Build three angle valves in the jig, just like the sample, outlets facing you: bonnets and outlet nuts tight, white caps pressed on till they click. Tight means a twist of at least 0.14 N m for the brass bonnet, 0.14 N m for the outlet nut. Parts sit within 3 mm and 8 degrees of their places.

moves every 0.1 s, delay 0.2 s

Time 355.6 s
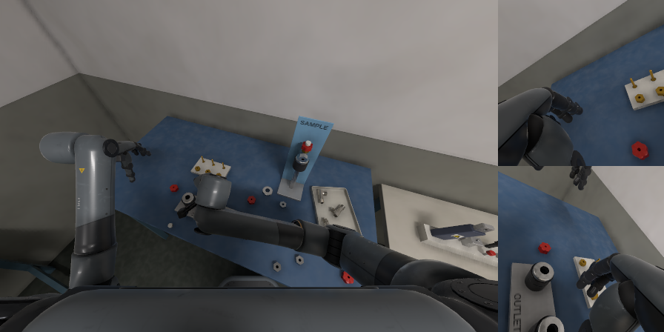C551 R461634325501600502452499588070t517503624i527590625m506589624r487541565e556613278 L397617347499600499500499400096t517513622i529394623m506393625r482393621e412616250 E500552

hold
B500500499
B500500489
B500500472
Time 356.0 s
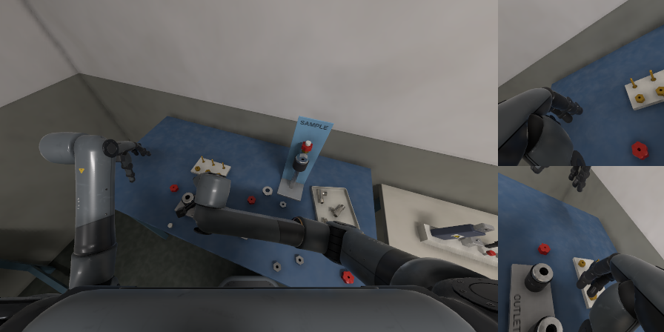C551 R461634325501600502452499588069t517504624i527590624m506589624r487540566e556612279 L397617347499600500500500400096t517513622i529394623m506393625r482393621e412616250 E500552

R501500501 L502499501 B500500454
R503500501 B500500445
R503500501 L503500501 B500500447
B500500459
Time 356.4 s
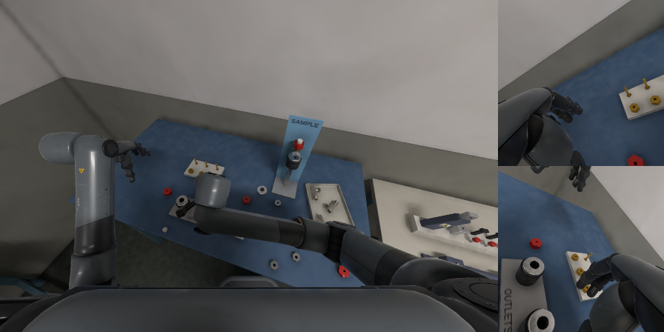C551 R462634325502600502452499588069t517504624i527590624m506589624r487540566e557612279 L398617347499600500500500400096t517513622i529394623m506393625r482393621e412616250 E500552

B500500477
L497500498 B497500490
R497500499500500499500 L497500498 B487500485
B473501468
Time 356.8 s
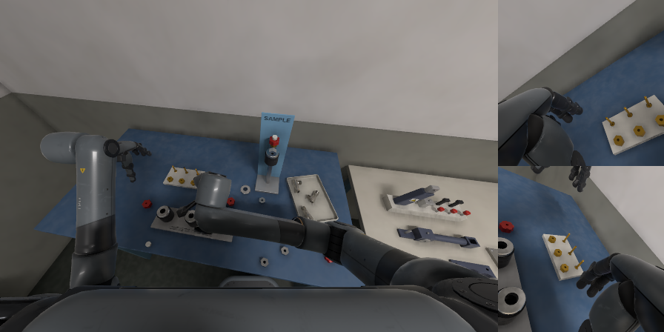C551 R461634325501600502452499588069t517504624i527590624m506589624r487540566e556612279 L397617347499600499500499400096t517513622i529394623m506393625r482393621e411616250 E500552

R502498496 L502497496 B461502450
L505495495 B454503439
B450503435
L500500500 B450503437
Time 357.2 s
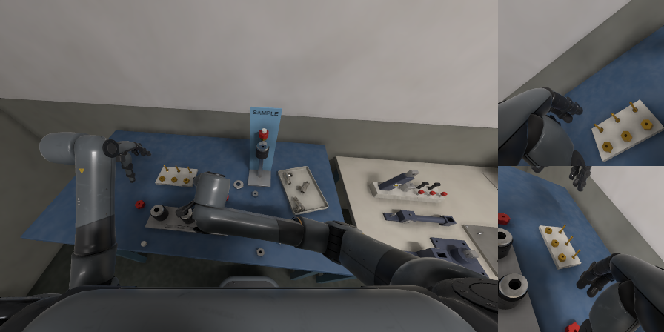C552 R462634325502600501452500588069t517504624i527590624m506589624r487540566e557612278 L398618346499600499500499400096t517513622i529394623m506393625r482393621e413616248 E500552

B454502444
B463502455
L498501501 B476501470
B489500488
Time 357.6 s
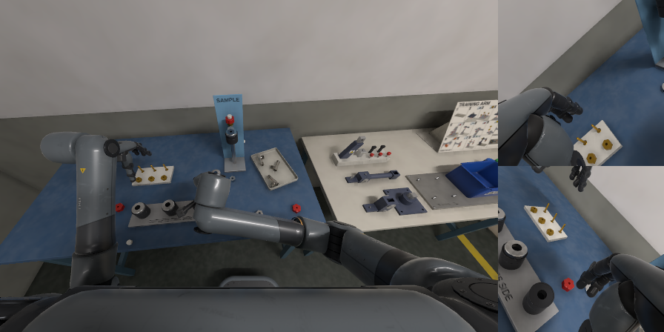C551 R461634325502600502452499588069t517504624i527590624m506589624r487540566e556612280 L398617347499600500500500400096t517513622i529394623m506393625r482393621e411617251 E500552

R499502504 L499502503
hold
hold
hold
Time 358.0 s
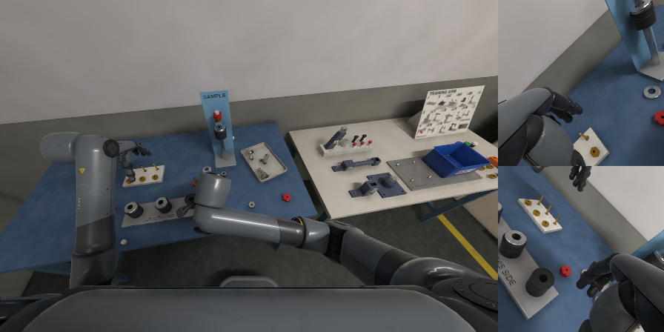C551 R461634325502600502452499588069t517504624i527590624m506589624r487540566e555612280 L397617347498600500500500400096t517513622i529394623m506393625r482393621e411617250 E500552

L501498498
hold
hold
hold
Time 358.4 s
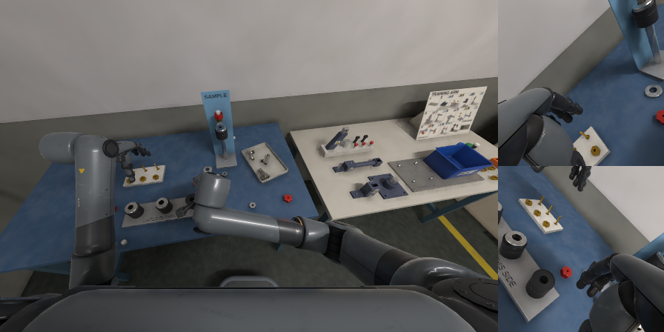C551 R461634325502600502452500588069t517504624i527590624m506589624r487540566e556612280 L397617347499600500500500400096t517513622i529394623m506393625r482393621e412616250 E500552

hold
hold
Lr500501500
Lr502518501
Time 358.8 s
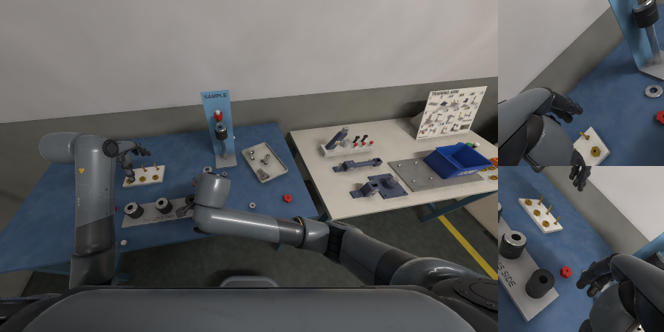C551 R461634325502600501452500588069t517504624i527590624m506589624r487540566e556612279 L397617347499600500500500400096t517513622i529394623m506393625r482393621e412616249 E500552

Lr504547491
Lr505563462
Lr503546446
hold
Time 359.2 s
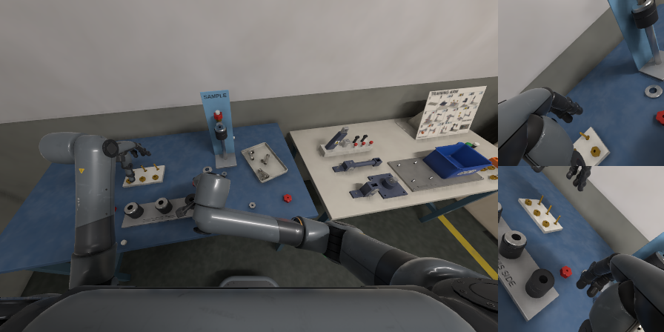C551 R461634325502600502452500588069t517504624i527590624m506589624r487540566e556612279 L397617347499600500500500400096t517513622i529394623m506393625r484414621e412616250 E500552

hold
Lr500500495
L501501501t500498501i500502501m500502500
L506506506500502500500t500493502i499507501m500508500r500500499
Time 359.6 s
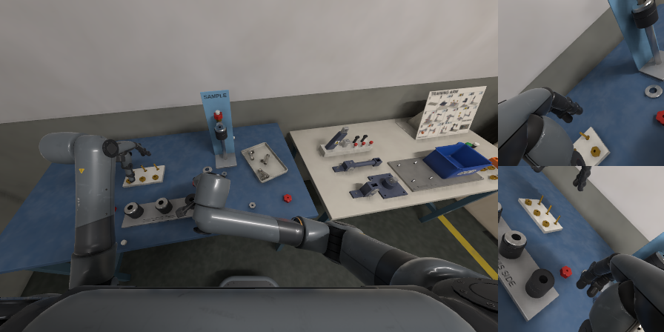C551 R461634325502600502452500588069t517504624i527590624m506589624r487540566e556612279 L397617347499600500500500400096t517513622i529394623m506393625r487460568e412616250 E500552

L513511512500504500500t500489502i499511501m500512500
L521518519500506500500t500490501i499512500m500512500
L527523524500508500500t500491500i499507500m500505500
L531528529500509500500t500492501m500503500r500500499
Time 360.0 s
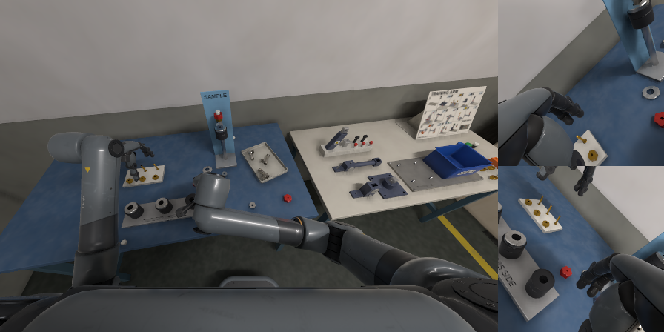C551 R461634325502600502452500588069t517504624i527590624m506589624r487540566e556612279 L400620350499600499497499400090t517507624i528401625m506400625r487460567e412617251 E500552

L535531532501511500500t500501500i500502500r500500499
L536532533501511500500t500498500i500502500m500504500r500500501
L536532533501511499500t500489500i500506501m500506500r500500499
L537532533501511499500t500502499i500501500m500501500r500500501
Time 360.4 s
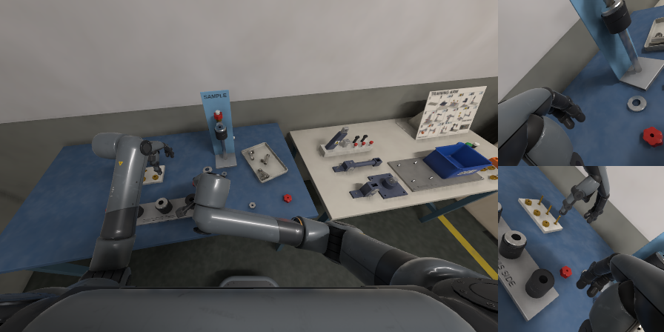C551 R461634325502600502452500588069t517504624i527590624m506589624r487540566e556612279 L413632362499600499483499402073t517498624i528409625m506407625r487460566e416617257 E500552

L536531532501511500500t500502500m500501500
L531527528501509500500t500504499
L526524523501507500500
L517521515501505500500
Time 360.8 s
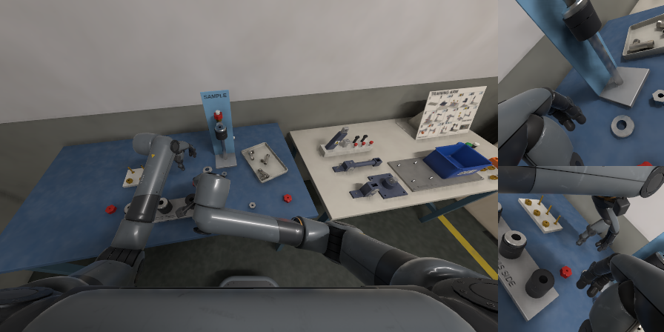C551 R461634325502600502452500588069t517504624i527590624m506589624r487540566e556612279 L429646376499600499466499406069t517497624i527411625m506410625r487460567e420615268 E500552

L508518507
L502511501
L500504500
hold
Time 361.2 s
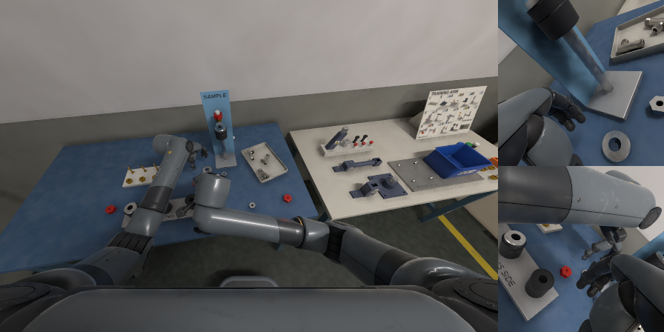C551 R461634325502600502452500588069t517504624i527590624m506589624r487540566e556612279 L437656383499600500459499409069t517496623i527411625m506410625r487460567e424613274 E500552

hold
L505504498
L509509497500500499500
L511514496
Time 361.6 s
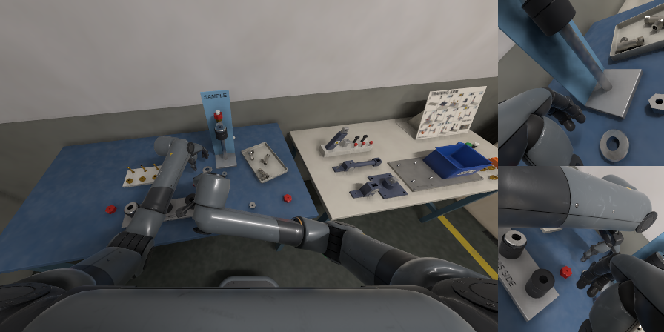C551 R461634325502600502452500588069t517504624i527590624m506589624r487540566e556612279 L437657383499600500459500409069t517496623i527411625m506410625r487460567e424613274 E500552

L512517496
L510519496
L508519497
L504517499
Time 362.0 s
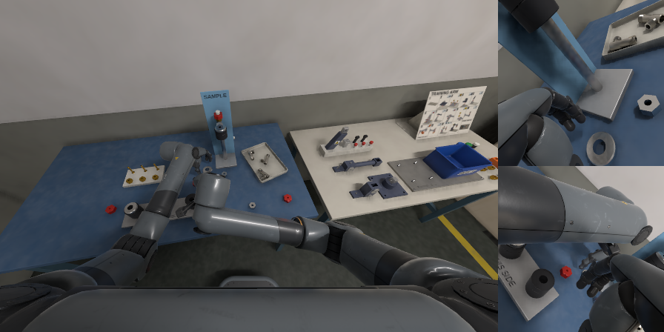C551 R461634325502600502452500588069t517504624i527590624m506589624r487540566e556612279 L441662382500600500459500409069t517496623i527411625m506410625r487460567e426615272 E500552

L501512499
L501506500
L500503499
hold
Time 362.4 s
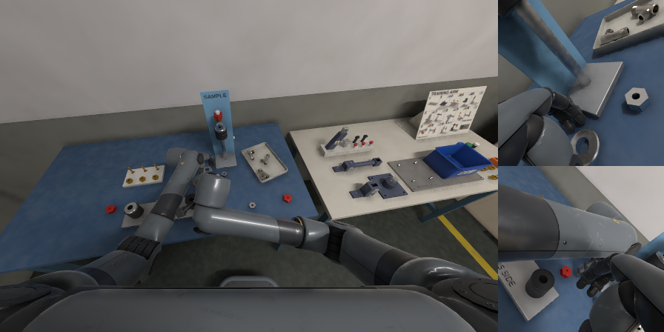C551 R461634325502600502452500588069t517504624i527590624m506589624r487540566e556612279 L443669381500600500459500409069t517496623i527411625m506411624r487460567e428615272 E500552

hold
L500501499t500496500i500503500m500503500
L500499499t500490500i499508500m500508500
Lt500486500i499512500m500512500
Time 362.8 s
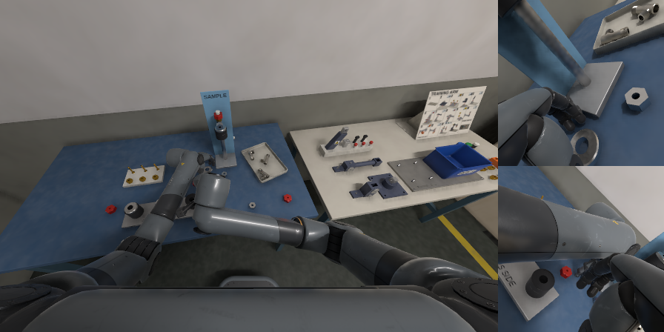C551 R461634325502600502452500588069t517504624i527590624m506589624r487540566e556612279 L443669381500600501459501409069t517497623i527411625m506411624r487460567e428615272 E500552

Lt500487500i499512500m500512500
Lt500490500i499511500m500511500
Lt500497500i500502500m500501500r500500499
Lt500493499i500502499m500502499r500500497
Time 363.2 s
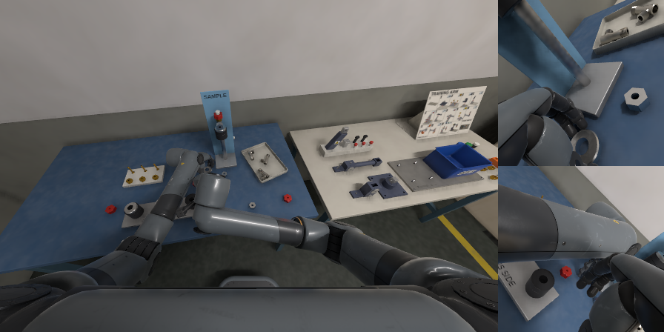C551 R461634325502600502452500588069t517504624i527590624m506589624r487540566e556612279 L444669381500600500459500409044t517483623i526423625m506423624r487460567e428615271 E500552

Lt501488498i500503499m500503499
Lr500500497
Lt501488498i499507499m500507499r500500497
Lr500500497
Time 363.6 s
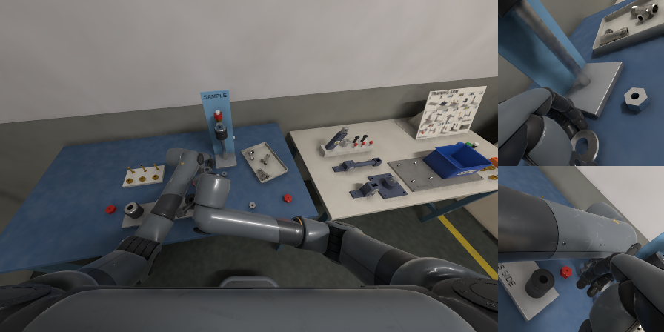C551 R461634325502600502452500588069t517504624i527590624m506589624r487540566e556612279 L444669381500600500459500409041t517481623i526424624m506423624r487460564e428615271 E500552

Lm500508498r500500497
R502500501 L500498500r500500497
R510500506500501500500 L500491500
R520500513500502500500 L500481499500501500500t501488498r500499497
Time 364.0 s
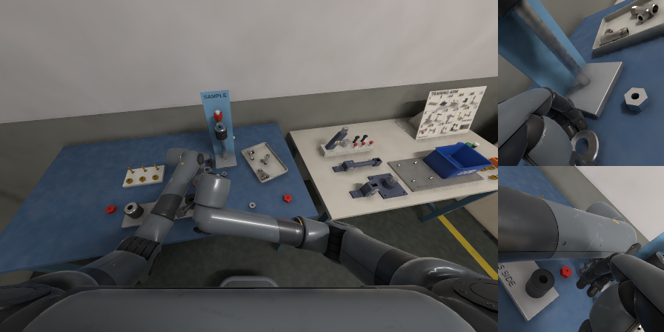C551 R461634325502600502452500588069t517504624i527590624m506589624r487540566e556612279 L444669381500600500459500409041t517481623i526424624m506424624r487460561e428615271 E500552

R531499520500504500500 L500468494500503500500
R539500525500505500500 L498458488500505500500
R546500529500505500500 L496452477500508499500r500499499e488502487
R550499531500505500500 L495451465500513499500e484503481
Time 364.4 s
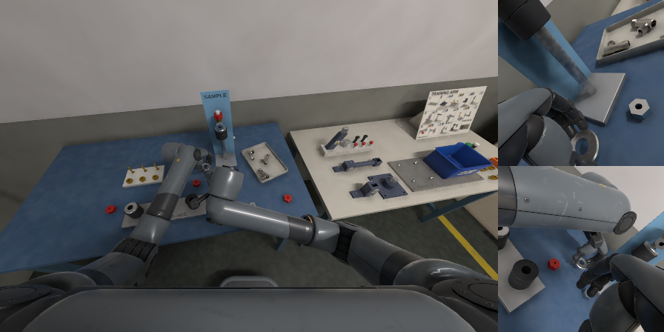C551 R472634332502600501456500590069t517504624i527590624m506589624r487540566e562612278 L443659379500600501456500410041t517481623i526424624m506424624r487459558e426615270 E500552

R552497531500504500500 L493464451500519500500e479503472
R553495530500502500500 L491480441499523500500e477503463
R554492527500499500500 L490493436499524499500e478502458
R554489525500496500500 L490502437499524499500e481500456
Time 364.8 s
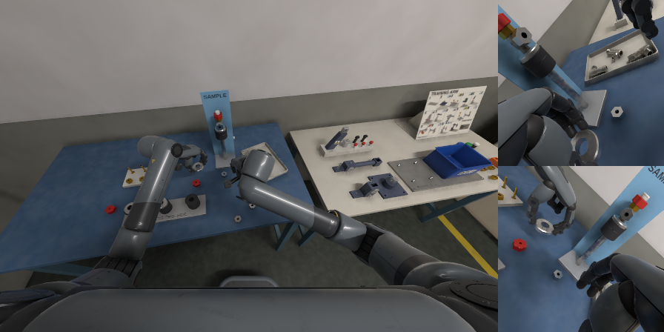C551 R494633345502600501462500592069t517504624i527590624m506589624r487540566e575610276 L440641362500600502437501422041t517481623i526424624m506424624r487458557e419617261 E500552

R555484522500492500500 L492512446499521499500
R556481519500489500500 L494520458499517499500
R555478515500486500500 L497524476499510500500
R555477512500485500500 L499523492
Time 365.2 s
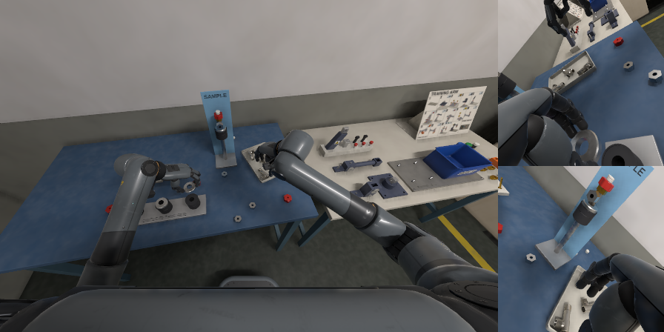C551 R519626356501600500454500589069t517504624i527590624m506589624r487540566e591603274 L437643337501600502416501446041t517481623i526424624m506424624r487458557e411617243 E500552

R556478508500489500500 L500515499
R558482504500494500500
R559487498499501500500
R560491494499508500500
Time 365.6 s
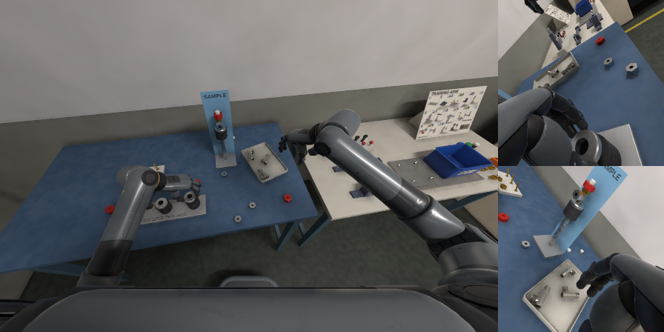C551 R543616359500600501438499579069t517504624i527590624m506589624r487540566e606591269 L436651333501600501413501451041t517481623i526424624m506424624r487458557e410616237 E500552

R559497490499516499500
R558502487499521499500 L500500500
R556505484500525500500
R553507483500527500500
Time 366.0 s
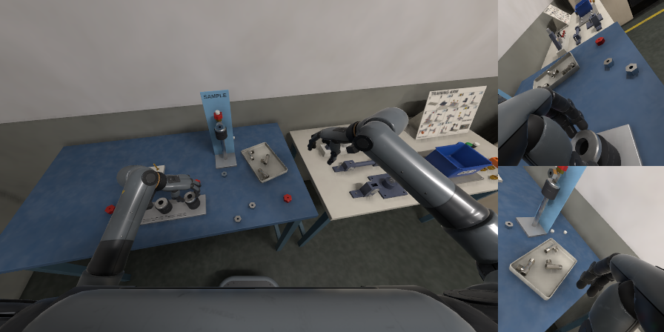C551 R569613356500600500452500588069t517504624i527590624m506589624r487540566e615584256 L436651333501600501413501451041t517481623i526424624m506424624r487458557e410617237 E500552

R548507484499525499500
R540507487499522499500
R530505491500517500500
R521504494500512500500
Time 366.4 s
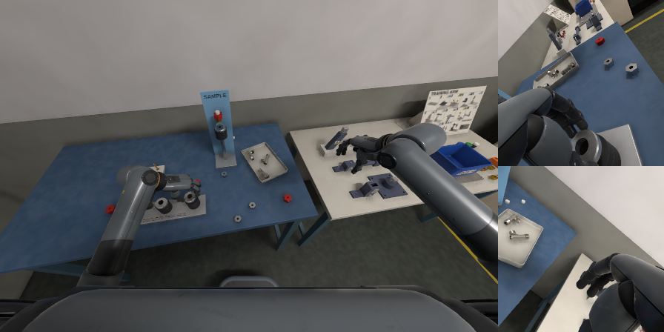C551 R592616349500600500487500599069t517504624i527590624m506589624r487540566e618583240 L436651333501600501413501451041t517481623i526424624m506424624r487458557e410617237 E500552

R511502496
R503501498500502499500
R500500500
hold
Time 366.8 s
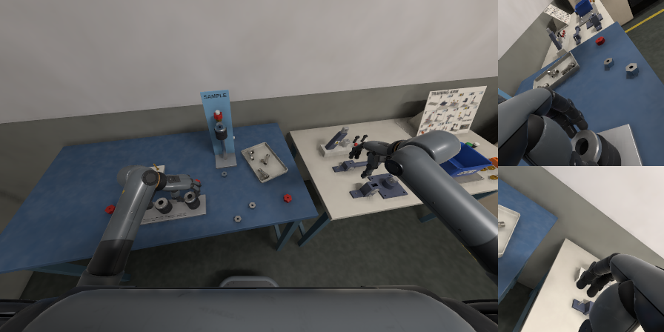C551 R600617346500600501502499600069t517504624i527590624m506589624r487540566e617584234 L436651333501600501413501451041t517481623i526424624m506424624r487458557e410617237 E500552

hold
hold
L499504499501500500500
L499508499
L500508499
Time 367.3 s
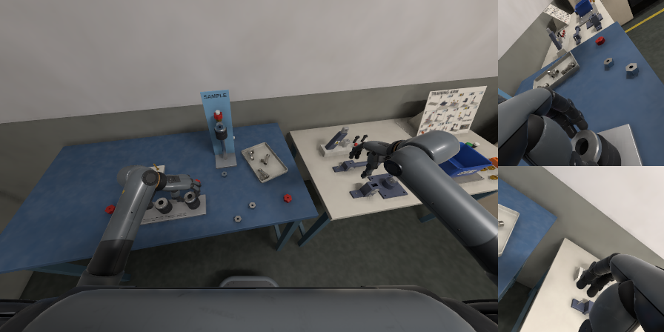C551 R600617346500600501502499600069t517504624i527590624m506589624r487540566e617584234 L436651333501600501413501451041t517481623i526424624m506424624r487458557e410617237 E500552

L500506500
L500505500
L500505500
hold
